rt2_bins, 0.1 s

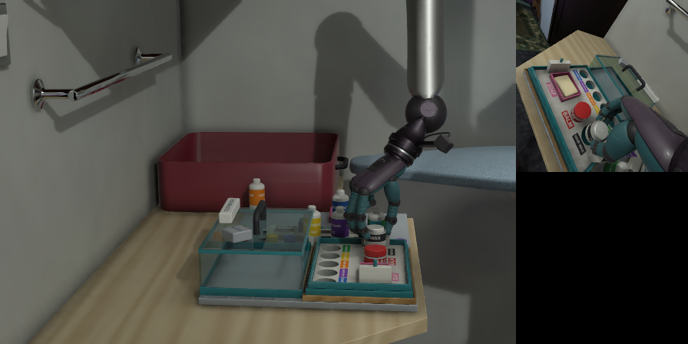R 401 107 75, 0 0 -100, 66 75 0, 33, tips 15 21 124, 24 69 125, 6 69 125, -10 43 56, -22 42 50. Base. Camera -86 1557 541, 44 -87 -23, -90 -44 -2

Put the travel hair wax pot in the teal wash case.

0 128 128 128 128 128 128 207 128 128 128 128 128 128 128 128 128 128 128 128 128 128 128 128 128 128
